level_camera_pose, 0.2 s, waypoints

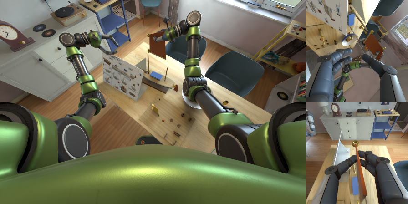R 18 443 661, -71 50 50, 55 -4 83, 0, tips 0 -7 145, 12 8 146, -12 7 146. L -241 461 582, 84 54 4, 32 -55 77, 24, tips 0 21 145, 12 -20 146, -12 -19 146. Base. Head 0 66. Camera 1689, 0 91 40, 100 0 0
R505611415429550550555496583000t500500500i500500500m500500500 L440615396584554504532445577024t500500500i500500500m500500500 B500500500 E500500

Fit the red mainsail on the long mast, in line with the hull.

R503612413429551549555496583000t500522488i500482490m500478488 L440615396584554504532445577023
